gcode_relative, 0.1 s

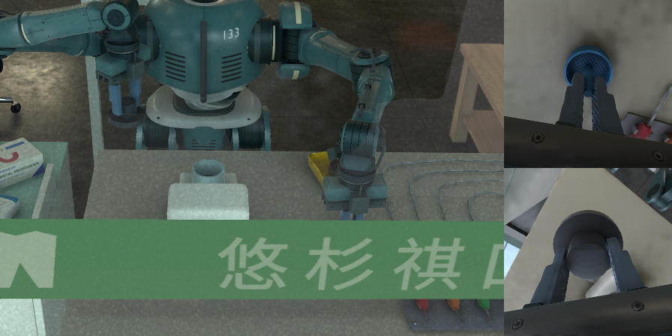R 336 -159 162, -1 0 -100, -74 67 1, 40. L 629 281 53, 3 0 -100, -11 99 0, 10. Base. Camera 1871 12 1032, -83 5 -56, 4 100 4

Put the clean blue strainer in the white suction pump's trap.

T1 G91 G1 X0.0 Y0.0 Z0.0 A0.0 B0.0 C0.0 S30.3
T2 G91 G1 X-0.5 Y-0.8 Z9.0 A-0.7 B-0.2 C0.0 S0.0
